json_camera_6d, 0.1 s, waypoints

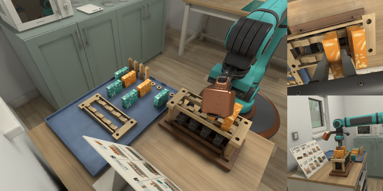R 254 22 572, 1 71 70, 75 46 -47, 25. Camera 1436, -1 -71 -70
{"arm": {"position": [0.254, 0.022, 0.572], "rotation": [0.658, -0.532, 0.533, 0.753, 0.456, -0.474], "gripper": 0.025}}

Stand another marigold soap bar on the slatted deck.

{"arm": {"position": [0.252, 0.026, 0.576], "rotation": [0.657, -0.533, 0.533, 0.754, 0.459, -0.470], "gripper": 0.000}}
